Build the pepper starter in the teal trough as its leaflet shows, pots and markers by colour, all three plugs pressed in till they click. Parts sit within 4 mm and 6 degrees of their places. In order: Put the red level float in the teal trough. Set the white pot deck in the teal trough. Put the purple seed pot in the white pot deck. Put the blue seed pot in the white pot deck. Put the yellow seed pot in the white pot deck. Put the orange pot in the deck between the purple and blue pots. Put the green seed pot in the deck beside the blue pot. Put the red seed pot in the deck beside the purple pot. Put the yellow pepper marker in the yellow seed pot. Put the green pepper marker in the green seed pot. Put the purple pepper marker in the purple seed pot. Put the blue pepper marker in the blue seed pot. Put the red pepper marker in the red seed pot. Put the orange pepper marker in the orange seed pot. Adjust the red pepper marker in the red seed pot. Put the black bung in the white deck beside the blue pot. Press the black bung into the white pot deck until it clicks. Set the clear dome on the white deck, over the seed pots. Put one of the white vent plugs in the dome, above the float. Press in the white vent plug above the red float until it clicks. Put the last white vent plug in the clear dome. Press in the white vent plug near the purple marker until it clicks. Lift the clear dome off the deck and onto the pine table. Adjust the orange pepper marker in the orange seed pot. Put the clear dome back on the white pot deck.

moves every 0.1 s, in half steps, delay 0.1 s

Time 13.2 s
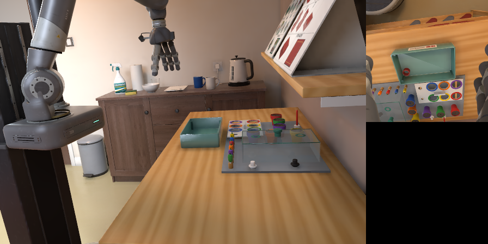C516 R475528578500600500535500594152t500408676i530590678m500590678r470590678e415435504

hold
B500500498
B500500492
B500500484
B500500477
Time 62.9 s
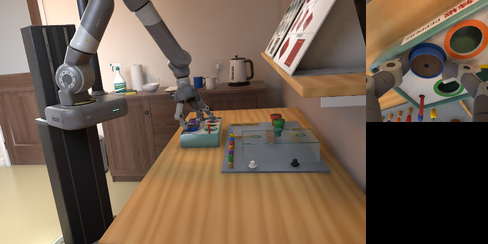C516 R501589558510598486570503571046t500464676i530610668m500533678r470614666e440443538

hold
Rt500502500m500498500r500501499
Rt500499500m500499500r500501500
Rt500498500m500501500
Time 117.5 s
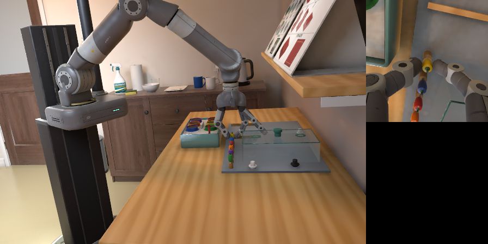C516 R540594528498600500600502496013t500481675i530618662m500518678r470620661e462466519

Ri500493505r500495503
R500494500i500494504r500496503
R500484500
R500474500
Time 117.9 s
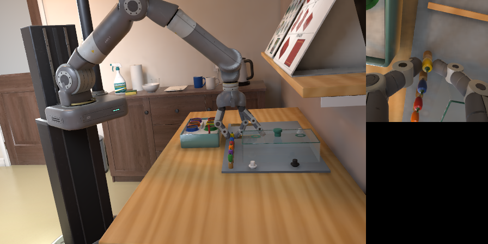C516 R540593528498600500600502496013t500481676i530612667m500517678r470612666e462466519

R499468502
R496462509500502500500
R489456524500506500500
R480456545500512500500
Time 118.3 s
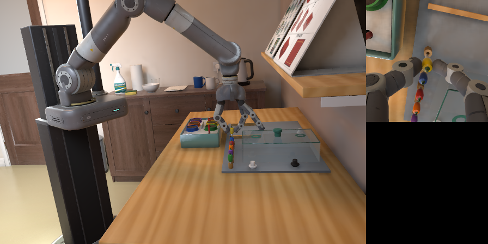C516 R540586529498600500600502495013t500481676i530611667m500517678r470611668e459462520

R472462567500520500500
R466470580500526500500
R465478589500528500500
R463484590500528500500e482476537
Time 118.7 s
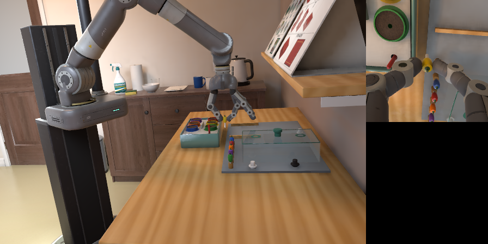C516 R534578543499600500598501481013t500481676i530611667m500517678r470611668e454454527

R463488590502528501500
R466494580502524501500
R470500568500518500500
R478508551500512500500
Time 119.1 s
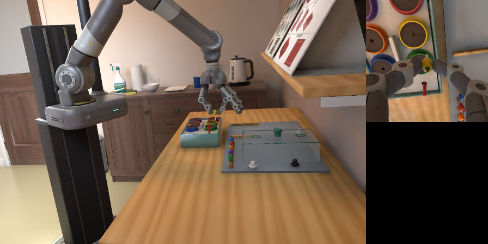C516 R526575562499600500592501461013t500481676i530611667m500517678r470611668e450450536

R488518529
R496518509
hold
R500500500
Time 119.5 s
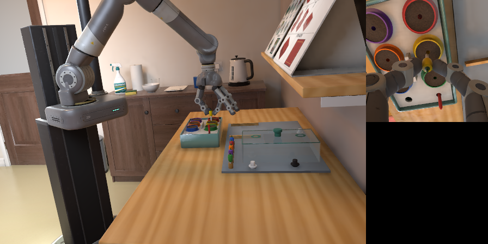C516 R523578569499600500590501456013t500481676i530611667m500517678r470611668e450450540

hold
hold
R500502500500502497500
hold
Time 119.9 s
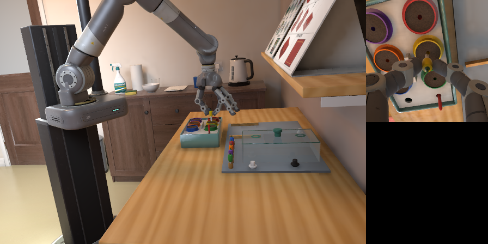C516 R523578569499600500590501456013t500481676i530611667m500517678r470611668e450450539

R500504500498500496500
R500506500498500496500
R500508500
R500510500
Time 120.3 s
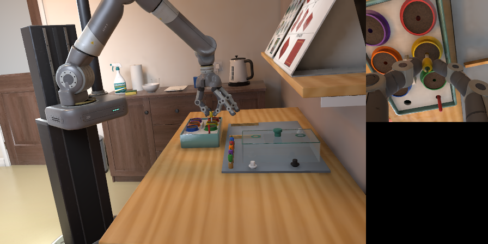C516 R523580570502600499590498455013t500481676i530611667m500517678r470611668e450450540

R500514500
R498516499
R498518499
R500518500
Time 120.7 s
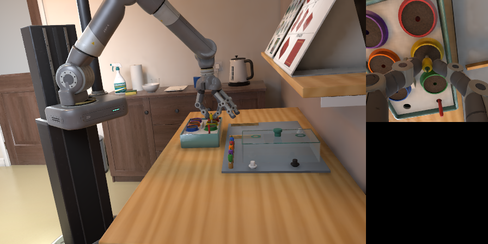C516 R523583569502600499590498455013t500481676i530611667m500517678r470611668e451451541

hold
R500502500
hold
hold
Rt500502500m500496499
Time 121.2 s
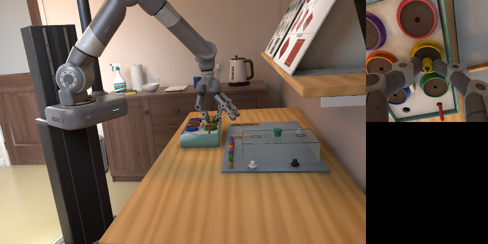C516 R523585569502600499590498456013t500481676i530611667m500517678r470611668e453452541

R500500500t500501500m500499500
Rt500499500m500501500
Rt500498500m500502500
Rt500496500m500503500
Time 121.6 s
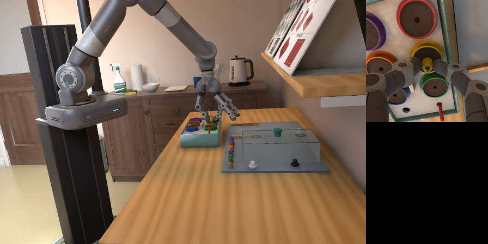C516 R523585569502600499590498455015t500480676i530611667m500519679r470611668e453452541

Rm500503500
Ri500504497r500504497
Rt500498500i500509494r500508494
Ri500510492r500510492
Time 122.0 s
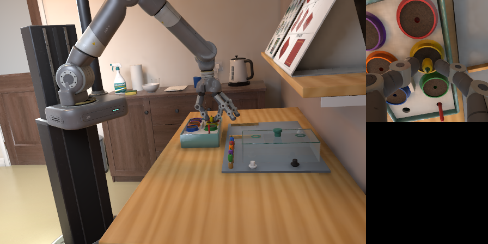C516 R523585569502600499590498455022t500477676i530615665m500522679r470614665e453452541

Ri500508493r500509493
Ri500504496r500506495
Ri500503497r500504497
Ri500506495
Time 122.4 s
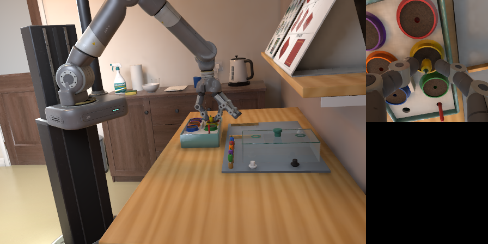C516 R523585569502600499590498455023t500476676i530618662m500522679r470623658e453452541

Rr500502498
Rr500501499
Rt500501500i500503497m500499500
R498498499502500504500
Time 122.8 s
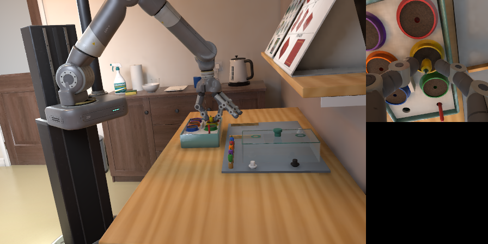C516 R523585569502600499590498455023t500476676i530624658m500522679r470624657e453452541

R498498496504500508500t500505500m500495500
Rt500506500m500494500
R498500499t500506500m500494500
Rt500502499m500497499
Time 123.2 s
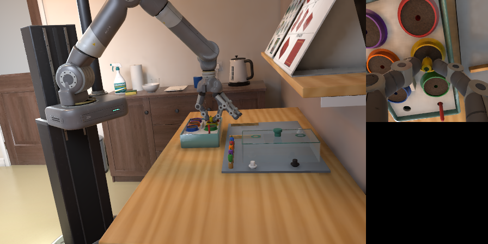C516 R523585569498600501590502455015t500480676i530621660m500518679r470625657e454453539

Rt500503498i500501499m500494497r500496503
Ri500499501r500494505
Rt500505499i500498502m500493498r500493506
Ri500498501r500492506
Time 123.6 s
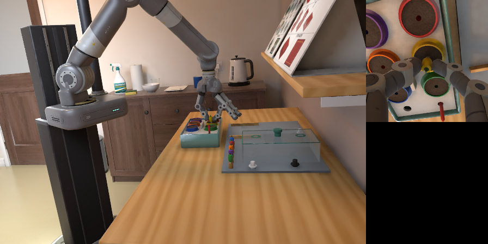C516 R523585569498600501590502455013t500480676i530619662m500517678r470620661e454453539

hold
Rt500504499i500498501
R500500500499500502500i500495504r500496502
R501500498498500503500i500494504
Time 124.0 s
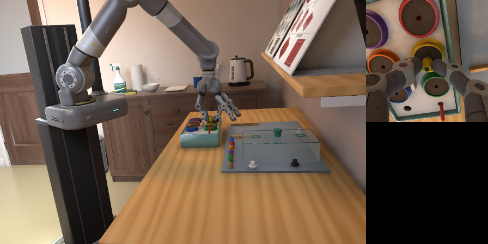C516 R523585569498600501590502455013t500481676i530617663m500517679r470613666e454453539

R503500500498500503500
R502500501496500502500
R502502501496500502500
R502502501496500505500
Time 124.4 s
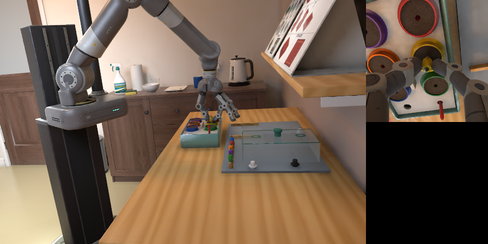C516 R523585569496600498589503455013t500481676i530611667m500517679r470610667e455453540

hold
R502500501498500503500
R502500501496500502500
R502502501498500503500
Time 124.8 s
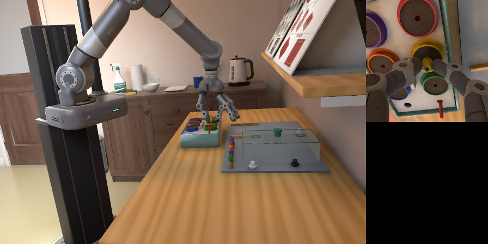C516 R524585569493600496589504455013t500481676i530611667m500517679r470610667e456455542

hold
R500500500499500502500
hold
hold
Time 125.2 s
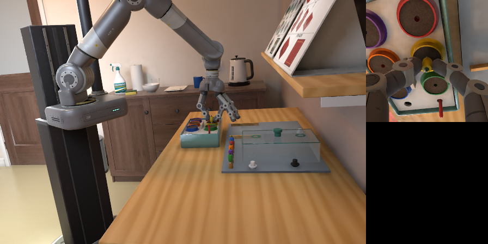C516 R524585569492600495589505455013t500481676i530611667m500517679r470610667e457456542

Rt500503499m500495498
Rt500501500m500498500
Rt500499500m500501500
Rt500498500m500502500
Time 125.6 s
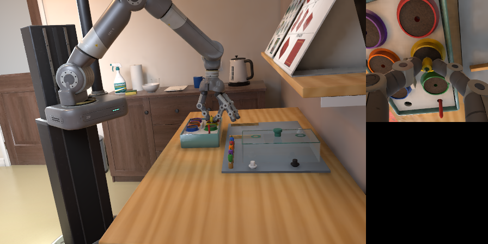C516 R524585569492600495589505455013t500481676i530611667m500517679r470610667e457456543

Rt500496500m500503500
Rt500495500m500504500
Ri500507495r500507496
Ri500510493m500502499r500509494
Rt500499499i500510492r500510493
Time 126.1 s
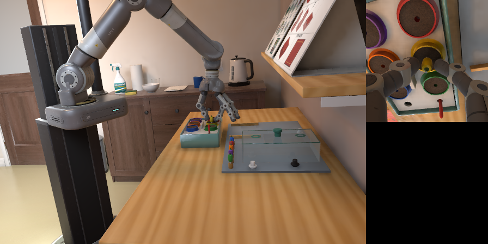C516 R524585569492600495589505455022t500476676i530612667m500521679r470612666e457456543

Ri500507494r500508494
Ri500505496r500506495
hold
hold
